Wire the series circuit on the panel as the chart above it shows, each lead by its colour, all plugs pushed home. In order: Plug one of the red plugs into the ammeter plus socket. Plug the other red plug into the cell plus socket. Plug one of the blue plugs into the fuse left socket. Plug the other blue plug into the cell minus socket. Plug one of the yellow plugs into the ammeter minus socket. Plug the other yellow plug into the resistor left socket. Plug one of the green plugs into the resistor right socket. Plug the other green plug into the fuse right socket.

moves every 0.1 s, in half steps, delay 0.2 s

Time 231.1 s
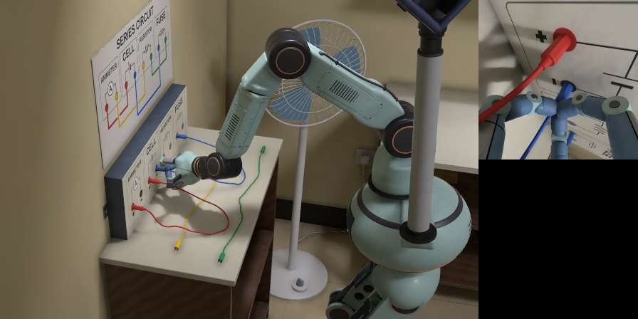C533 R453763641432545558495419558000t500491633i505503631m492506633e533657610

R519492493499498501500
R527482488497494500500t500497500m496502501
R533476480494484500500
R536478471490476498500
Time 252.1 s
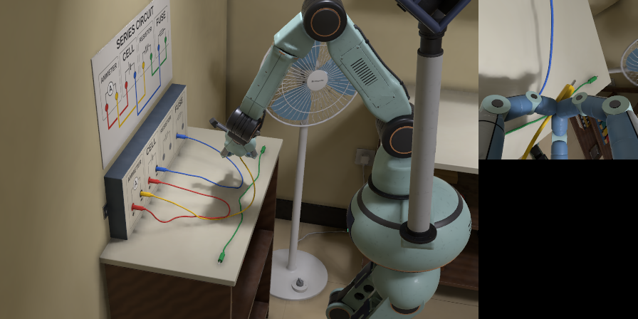C533 R503755657490574567585471544001t500491633i505503631m493506633e554635617

R455508493500440517500
R463510493497442517500
R468512495494442517500
R468512498491444517500
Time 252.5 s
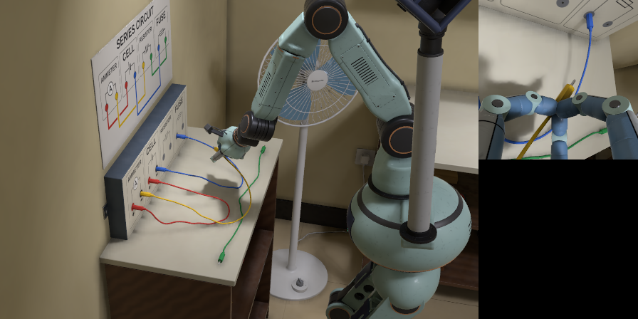C533 R491756655455569556561478576001t500491633i505503631m493506633e555634618

R465514498488446514500
R460514499487448512500
R458514502487452510500
R455514505488456508500
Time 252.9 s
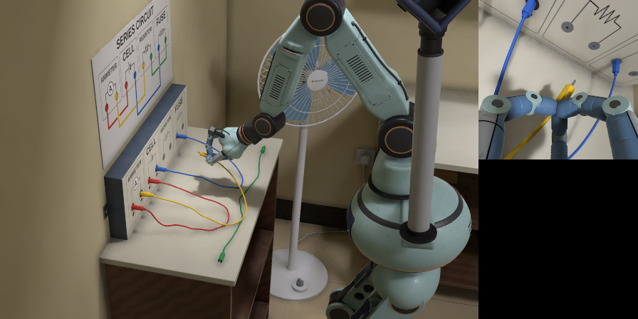C533 R482759654430566529528488595001t500491633i505503631m493506633e554636627

R449516507490464507500
R443516510490472504500
R447514512494480503500
R457510510496490501500
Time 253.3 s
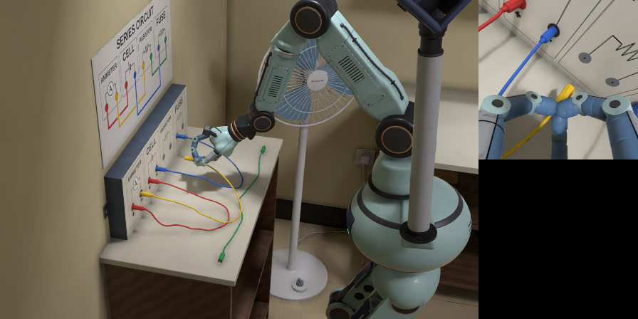C533 R471762654422563502499496600001t500491633i505503631m493506633e550642637

R476506507t500509494i492495494m512492490
Rt500507495i494497495m510493492
hold
hold
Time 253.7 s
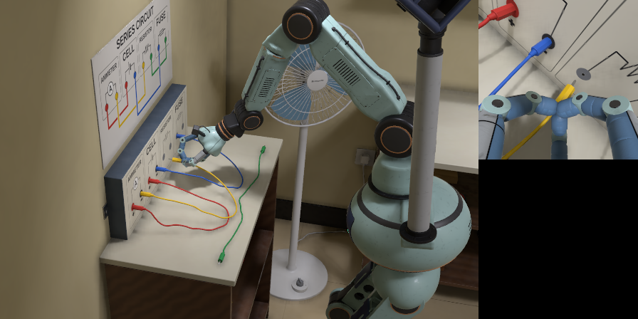C533 R463764655422562495493499600001t500491633i505503631m493506633e546647641

R496496501
R491494503501500499500t500508495i493496495m511492491
R491494503
R493496504501500499500t500508494i492496494
